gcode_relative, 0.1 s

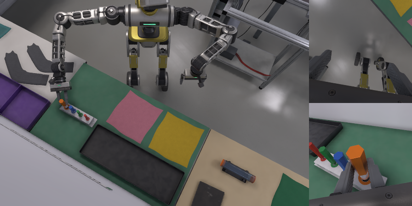R 540 -518 93, 86 10 -50, 11 -99 -1, 27. L 453 244 195, 0 0 -100, 0 -100 0, 110. Base. Camera 1050 -33 1382, -37 4 -93, 2 100 4

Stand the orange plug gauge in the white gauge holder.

T1 G91 G1 X0.3 Y-0.5 Z-2.5 A-0.5 B0.1 C0.0 S0.0
